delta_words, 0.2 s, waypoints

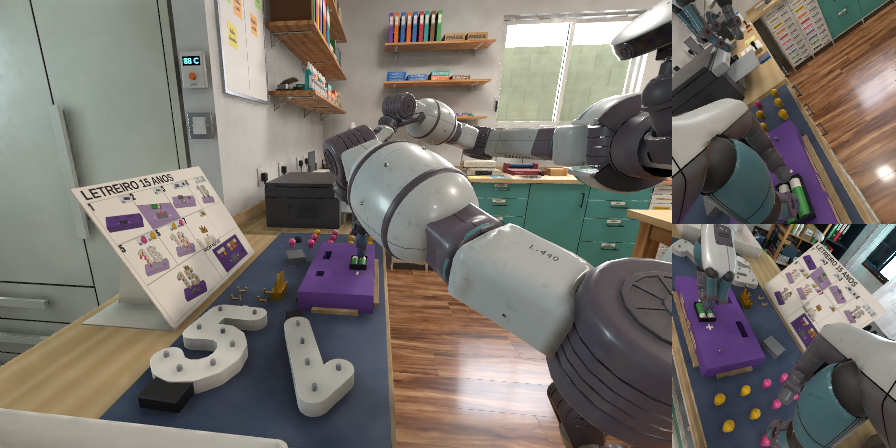R 113 138 1007, -1 100 0, -84 -1 -55, 10, tips 22 36 153, 24 80 155, 8 54 93. L 60 250 705, -1 100 5, -12 5 -99, 4, tips 22 -40 153, 24 -76 155, 9 -54 93. Base. Camera 354, 0 27 96, 100 0 0

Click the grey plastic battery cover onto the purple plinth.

R right 0 open 1t500500500i500500500m500500500 L right 0 open 2t500502500i500497501m500500500 B500500500
